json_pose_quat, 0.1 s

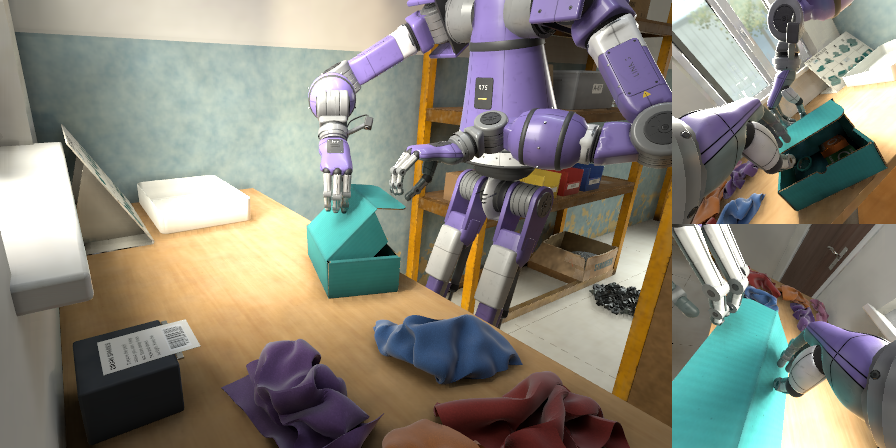R 448 -6 896, -1 0 -100, 49 87 -1, 18, tips 15 31 124, 21 63 126, 4 63 125, -12 64 122. L 332 57 926, 44 -15 -88, -84 28 -47, 20, tips 15 -29 124, 21 -64 125, 4 -64 125, -12 -65 121. Base. Camera 932 722 1155, -51 -79 -33, -84 54 2
{"right": {"position": [0.448, -0.006, 0.896], "rotation": [0.002, -0.256, -0.967, 0.002], "gripper": 0.018, "thumb": [0.015, 0.031, 0.124], "index": [0.021, 0.063, 0.126], "middle": [0.004, 0.063, 0.125], "ring": [-0.012, 0.064, 0.122]}, "left": {"position": [0.332, 0.057, 0.926], "rotation": [0.141, -0.566, 0.788, -0.197], "gripper": 0.020, "thumb": [0.015, -0.029, 0.124], "index": [0.021, -0.064, 0.125], "middle": [0.004, -0.064, 0.125], "ring": [-0.012, -0.065, 0.121]}, "base": [0.000, 0.000, 0.000]}

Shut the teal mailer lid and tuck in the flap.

{"right": {"rotation": [0.002, -0.256, -0.967, 0.003], "thumb": [0.015, 0.030, 0.124]}, "left": {"position": [0.331, 0.039, 0.919], "rotation": [0.143, -0.564, 0.789, -0.194], "gripper": 0.019, "thumb": [0.015, -0.030, 0.124], "middle": [0.004, -0.063, 0.125]}}
